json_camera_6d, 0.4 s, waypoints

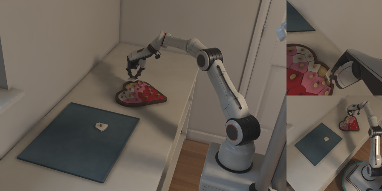R -57 -121 2023, -15 81 57, -98 -19 1, 0, tips 21 50 176, 23 82 178, 9 63 92, -14 59 82, -31 58 74. Base. Camera 1775, 7 -86 -50
{"arm": {"position": [-0.057, -0.121, 2.023], "rotation": [-0.114, 0.557, -0.823, -0.982, -0.188, 0.009], "gripper": 0.000, "thumb": [0.021, 0.050, 0.176], "index": [0.023, 0.082, 0.178], "middle": [0.009, 0.063, 0.092], "ring": [-0.014, 0.059, 0.082], "little": [-0.031, 0.058, 0.074]}, "base": [0.000, 0.000, 0.000]}

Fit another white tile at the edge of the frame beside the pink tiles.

{"arm": {"position": [-0.055, -0.109, 2.046], "rotation": [-0.115, 0.561, -0.820, -0.982, -0.190, 0.008], "gripper": 0.000, "thumb": [0.022, 0.055, 0.175], "index": [0.023, 0.078, 0.177], "middle": [0.009, 0.063, 0.092], "ring": [-0.015, 0.059, 0.082], "little": [-0.030, 0.058, 0.075]}, "base": [0.000, 0.000, 0.000]}
